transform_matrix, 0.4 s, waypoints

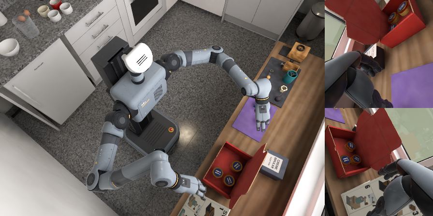R 544 -264 250, 12 -17 -98, 84 54 1, 96, tips 17 -13 122, 29 106 123, 6 107 125, -18 107 121. L 665 269 111, 31 12 -94, -52 85 -6, 70, tips 17 -4 124, 27 -90 125, 6 -90 125, -13 -40 66. Base. Camera 536 -339 1175, -31 30 -90, 79 61 -6
right matrix: -0.530 0.840 0.118 0.544 0.822 0.543 -0.171 -0.264 -0.208 0.006 -0.978 0.250; gripper: 0.096; thumb: 0.017 -0.013 0.122; index: 0.029 0.106 0.123; middle: 0.006 0.107 0.125; ring: -0.018 0.107 0.121
left matrix: -0.797 -0.519 0.310 0.665 -0.509 0.853 0.118 0.269 -0.326 -0.064 -0.943 0.111; gripper: 0.070; thumb: 0.017 -0.004 0.124; index: 0.027 -0.090 0.125; middle: 0.006 -0.090 0.125; ring: -0.013 -0.040 0.066
base: 0.000 0.000 0.000

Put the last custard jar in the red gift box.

right matrix: -0.530 0.840 0.118 0.544 0.822 0.543 -0.172 -0.264 -0.209 0.006 -0.978 0.250; index: 0.029 0.106 0.124
left matrix: -0.758 -0.580 0.297 0.672 -0.565 0.812 0.143 0.340 -0.325 -0.060 -0.944 0.088; gripper: 0.069; thumb: 0.017 -0.003 0.124; index: 0.028 -0.089 0.125
